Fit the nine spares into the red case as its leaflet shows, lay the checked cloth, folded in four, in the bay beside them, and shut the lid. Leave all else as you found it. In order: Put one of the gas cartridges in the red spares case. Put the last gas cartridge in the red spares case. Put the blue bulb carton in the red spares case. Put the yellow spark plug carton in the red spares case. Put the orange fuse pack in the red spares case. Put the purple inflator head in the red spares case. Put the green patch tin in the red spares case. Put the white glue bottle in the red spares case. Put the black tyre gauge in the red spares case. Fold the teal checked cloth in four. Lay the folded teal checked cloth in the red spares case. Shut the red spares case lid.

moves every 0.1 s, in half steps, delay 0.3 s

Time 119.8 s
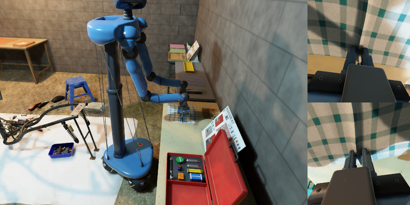C530 R567741585500600500599500488017e487674576 L574741646501600500401501512017e497674671

L498508502500500500490
L498508502500500500490
L498506500500500500504
hold
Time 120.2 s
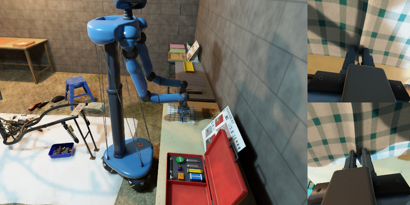C530 R567741585500600500599500488013e487674576 L574741646501600500401501512015e497674671

R498506500500500500495 L498508500500500502493
L496508500500500502493
R498508500500500500503 L496506502500500500493
hold
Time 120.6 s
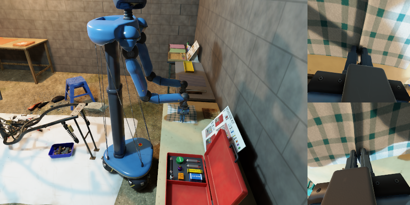C530 R567741585500600500599500488006e487674576 L574741646501600500401501512014e497674671

R498508500500500500495 L498506500500500500495
L498508500
hold
hold
